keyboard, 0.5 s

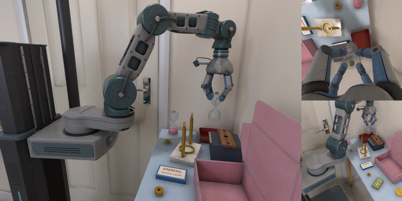R 281 173 730, 0 100 0, 95 0 31, 43, tips 0 -31 157, 31 0 157, 0 31 157, -31 0 157. Base. Camera 406, 0 26 97, 100 0 0

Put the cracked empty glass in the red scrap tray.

> d31 f50 w42 x15
